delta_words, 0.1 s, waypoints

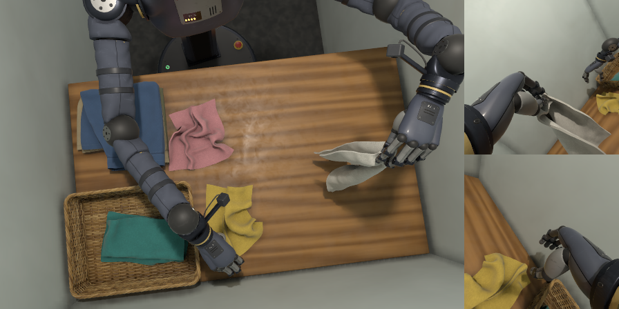R -4 968 -177, 18 97 -16, 61 -24 -76, 60, tips 15 9 125, 21 84 125, 4 84 125, -13 85 122, -27 83 111. L 319 697 67, -23 82 -53, 33 57 75, 0, tips 16 -46 122, 22 -60 127, 3 -57 126, -13 -49 121, -28 -50 110. Base. Camera 1169, 0 100 10, 100 0 0

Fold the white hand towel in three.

R away 1 ccw 1 open 1t500500500i500500500m500499500r500500500l500503499 L right 0t505466478i498530486m501513493r500500500l500500500 B500500500
